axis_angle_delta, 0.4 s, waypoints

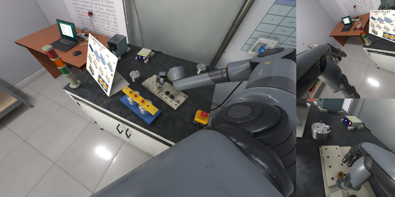R 568 -370 76, 8 24 -97, 93 -38 -2, 45, tips 17 15 124, 26 77 125, 6 75 125, -13 40 67. L 429 392 552, 0 0 -100, -100 0 0, 96, tips 17 13 122, 29 -106 123, 6 -107 125, -18 -107 121. Base. Head -28 54. Camera 114 -35 674, 51 -28 -81, -48 -88 0

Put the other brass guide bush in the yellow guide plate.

right position: 0.0 0.1 -0.7; rotation: -0.93 0.28 -0.24 13.9; gripper: 3.4; thumb: 0.0 0.4 0.0; index: 0.0 -0.3 0.0; middle: 0.0 -0.2 0.0; ring: 0.0 0.0 -0.1
left position: 0.0 0.0 0.0; rotation: -0.58 -0.81 -0.05 0.1
base: 0.0 0.0 0.0
